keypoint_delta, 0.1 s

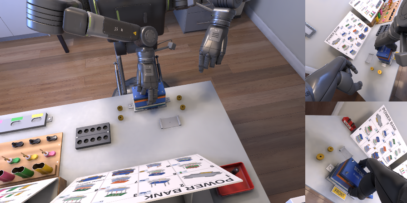R -35 609 465, -17 98 -5, 22 -1 -97, 52, tips 15 13 124, 24 80 125, 6 80 125, -10 43 56, -22 42 51. L 163 482 495, 0 100 0, 38 0 93, 15, tips 15 -26 124, 15 -68 125, 6 -43 74, -10 -40 66, -21 -39 59. Base. Camera 669, -3 82 58, 100 3 0

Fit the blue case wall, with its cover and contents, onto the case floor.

R500504500503500485497500514t501530493i499485498m499485497r500500500l500500500 L500500500498500496502500504t500500500i500501500m500500500r500500500l500500499 B500500500
